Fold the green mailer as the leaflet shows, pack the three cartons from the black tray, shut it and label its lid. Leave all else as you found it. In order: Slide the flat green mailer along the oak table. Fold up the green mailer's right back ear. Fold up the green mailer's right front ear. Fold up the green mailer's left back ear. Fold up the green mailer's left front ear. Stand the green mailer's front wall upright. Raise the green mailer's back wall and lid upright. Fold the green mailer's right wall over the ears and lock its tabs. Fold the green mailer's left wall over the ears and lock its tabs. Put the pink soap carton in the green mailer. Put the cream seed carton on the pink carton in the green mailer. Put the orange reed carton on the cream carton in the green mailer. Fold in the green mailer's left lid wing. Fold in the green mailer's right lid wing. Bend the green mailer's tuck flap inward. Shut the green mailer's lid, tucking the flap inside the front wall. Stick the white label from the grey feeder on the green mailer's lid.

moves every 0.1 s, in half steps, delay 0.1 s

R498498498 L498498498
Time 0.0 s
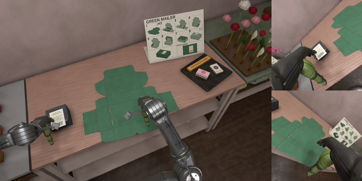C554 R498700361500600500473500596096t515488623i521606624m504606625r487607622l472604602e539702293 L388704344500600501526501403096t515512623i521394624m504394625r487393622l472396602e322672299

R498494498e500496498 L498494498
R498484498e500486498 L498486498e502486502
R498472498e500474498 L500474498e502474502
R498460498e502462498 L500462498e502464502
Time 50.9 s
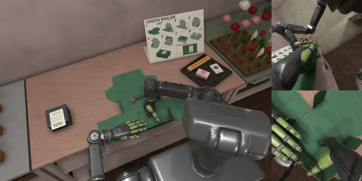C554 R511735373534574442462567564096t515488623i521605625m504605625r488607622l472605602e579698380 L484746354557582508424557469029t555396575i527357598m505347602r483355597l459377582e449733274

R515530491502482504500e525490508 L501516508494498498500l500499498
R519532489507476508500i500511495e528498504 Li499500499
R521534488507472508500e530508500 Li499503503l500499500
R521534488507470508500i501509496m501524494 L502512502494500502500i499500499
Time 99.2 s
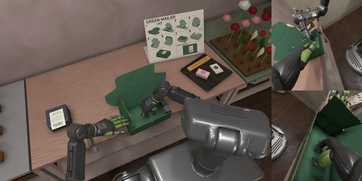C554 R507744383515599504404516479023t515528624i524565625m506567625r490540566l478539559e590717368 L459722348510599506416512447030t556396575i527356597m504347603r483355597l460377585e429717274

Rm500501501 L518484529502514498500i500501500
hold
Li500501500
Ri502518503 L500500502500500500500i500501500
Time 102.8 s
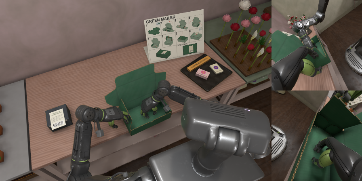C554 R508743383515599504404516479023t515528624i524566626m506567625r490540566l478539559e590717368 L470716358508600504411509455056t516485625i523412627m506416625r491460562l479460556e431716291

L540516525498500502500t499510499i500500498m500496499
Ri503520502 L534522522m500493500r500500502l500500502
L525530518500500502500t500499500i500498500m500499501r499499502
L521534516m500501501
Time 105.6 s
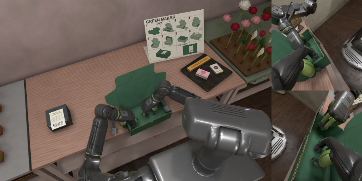C554 R508743384515599504404515479024t515528624i524567625m506567625r490540566l478539559e590717368 L478737365499600499407499464026t515471623i523430625m506430625r490459562l478461557e437720295

Ri502517502 L496502500i500506499
hold
L496498500t499497499m500503499
L494494500
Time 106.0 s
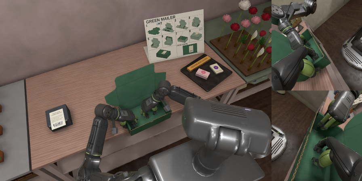C554 R508743384515599504404515479024t515528624i524567625m506567625r490540566l478539559e590717368 L478737365499600499407499464025t515471624i524431625m506431625r490459563l478461557e437720295

L494488500
L496486500t500497500i499506499m500502500l501500499
L498486500t501497500m500502500
L496486500t501496500i499507499m500503500r500500499
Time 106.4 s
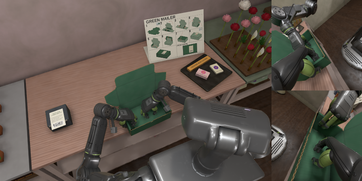C554 R508743384515599504404515479024t515528624i524567625m506567625r490540566l478539559e590717368 L477735365499600499407499464021t514469623i523433625m506433624r490460563l479461557e436719296

Ri502517503 L496490500t501494498i500507498m500504499
Lt501493498i499508498m500505499r500499499l500499499
Lt500492498i499509498m500506499r500499499
Lt500492498i499509498
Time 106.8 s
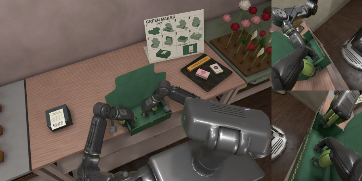C554 R508743383515599504404515479023t515528624i524566626m506567625r490540566l478539559e590717368 L477734365499600499407499464016t515466623i523435625m506436625r490459561l479460556e436719296

Lt501490497i499509498m500505498r500500499l500500499
Ri502518502 Lt501489497i499509498m500506498
Lt501487496i499509497r500500499
L500498502t501486496i499510497m499506498
L500496502t501485495i499511497m499507498r500499499l501500499
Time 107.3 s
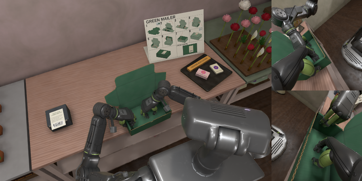C554 R508743383515599504404515479023t515528624i524566626m506567625r490540566l478539559e590717368 L477734365499600499407499463013t515465623i523437625m506437624r490459560l478460555e436719296

L500492502t501484494i499512496m499508497
L500488502t502482494i498513496
Ri502519502 L500488502t502480493i498513496m500509496r500500499
Ri502519501 L500490502
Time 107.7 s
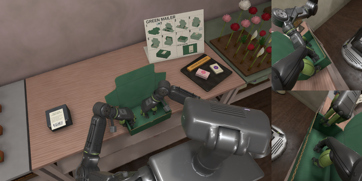C554 R508743383515599503404515479023t515528624i524566626m506567625r490540566l478539559e590717368 L477733365499600499407499464011t515465624i523438625m506439624r490458559l479460554e436719296

Lt502477491i498514495m500509496l500499499
Lt502476490i498515495m499510496r500499499
Lt502475490m499511496
Lt502474488i498516494r499499499l500500499
Ri502519503 Lt503472488i497517494m500512495
Lt503470487m500513495r500500499
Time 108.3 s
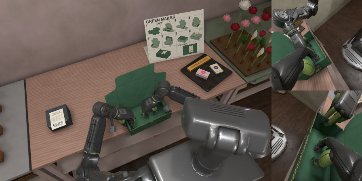C554 R508744384515599504404516478024t515528624i524566625m506567625r490540566l478539559e590717368 L477732365499600499407499463010t515465624i524440625m506440625r490457558l478459552e436719296

L500492500
L500488500t503468485i497518493m499513494r500500499l500499499
L500486502
Ri502519503 L500484502t503467483i497519492m499515492r500499499
Rm500500501
